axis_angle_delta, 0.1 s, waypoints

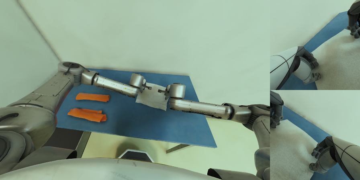R 575 -196 157, 1 0 -100, 97 -23 1, 24, tips 15 31 134, 25 71 136, 7 70 135, -11 71 132. L 621 -2 157, 0 0 -100, -98 22 0, 23, tips 15 -31 134, 25 -70 136, 6 -71 136, -11 -71 131. Base. Head 6 50. Camera 133 7 739, 64 7 -77, 11 -99 0

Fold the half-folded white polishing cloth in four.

right position: -0.1 0.1 -0.5; rotation: 0.66 0.75 -0.04 0.4; thumb: -0.1 -0.1 0.0; index: 0.0 0.0 -0.1; middle: 0.0 0.1 0.0; ring: 0.0 -0.1 0.0
left position: 0.0 0.0 -0.5; rotation: 0.31 0.76 0.58 0.7; gripper: 2.3; thumb: 0.0 0.0 0.0; index: 0.0 0.0 0.0; middle: 0.0 0.0 0.0; ring: -0.1 0.0 0.0
base: 0.1 0.0 0.0
head: 0.1 0.0
